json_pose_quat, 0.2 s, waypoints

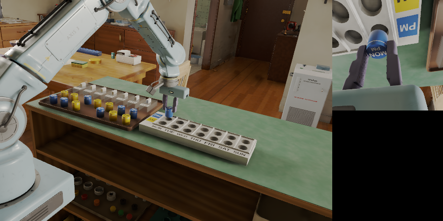R 618 -143 77, 0 0 -100, 0 100 0, 29. Base. Camera -247 -546 469, 83 39 -39, 45 -89 8
{"arm": {"position": [0.618, -0.143, 0.077], "rotation": [0.002, 0.002, 1.000, 0.000], "gripper": 0.029}, "base": [0.000, 0.000, 0.000]}

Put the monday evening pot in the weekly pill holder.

{"arm": {"position": [0.618, -0.143, 0.052], "rotation": [0.003, -0.001, 1.000, 0.000], "gripper": 0.026}, "base": [0.000, 0.001, 0.000]}
